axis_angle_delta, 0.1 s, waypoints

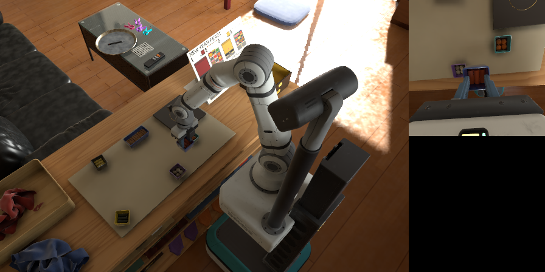R 411 142 172, 1 1 -100, 3 -100 -1, 34. Base. Camera -212 643 1308, 42 -41 -81, -70 -71 0

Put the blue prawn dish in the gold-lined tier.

position: 1.9 -10.4 0.0; rotation: -0.73 -0.21 0.65 0.8; gripper: 3.8
base: 0.1 0.0 0.0
